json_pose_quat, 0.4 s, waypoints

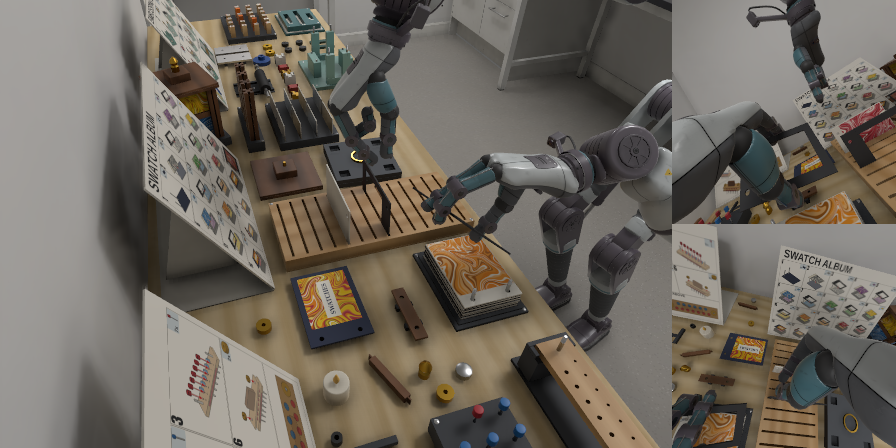R 892 35 214, -22 35 -91, 86 -37 -35, 0, tips 21 46 153, 24 71 155, 9 55 82. L 823 180 151, 65 -13 -75, -74 13 -66, 97, tips 21 0 154, 30 -122 156, 6 -112 155. Base. Camera 1244 590 650, -33 -66 -67, -89 45 -1
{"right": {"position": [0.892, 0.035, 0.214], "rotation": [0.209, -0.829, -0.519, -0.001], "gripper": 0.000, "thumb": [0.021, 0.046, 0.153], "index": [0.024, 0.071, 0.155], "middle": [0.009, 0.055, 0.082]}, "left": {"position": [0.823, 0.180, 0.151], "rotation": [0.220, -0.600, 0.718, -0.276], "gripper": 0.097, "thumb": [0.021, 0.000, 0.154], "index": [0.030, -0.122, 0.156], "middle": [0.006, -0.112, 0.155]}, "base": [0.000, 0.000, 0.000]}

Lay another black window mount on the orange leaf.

{"right": {"position": [0.915, -0.049, 0.177], "rotation": [0.120, -0.824, -0.546, -0.094], "gripper": 0.001, "thumb": [0.021, 0.045, 0.154], "index": [0.024, 0.070, 0.155], "middle": [0.009, 0.054, 0.092]}, "left": {"position": [0.809, 0.187, 0.132], "rotation": [0.114, -0.624, 0.752, -0.177], "gripper": 0.082, "thumb": [0.022, -0.016, 0.156], "index": [0.030, -0.113, 0.158], "middle": [0.006, -0.108, 0.155]}}
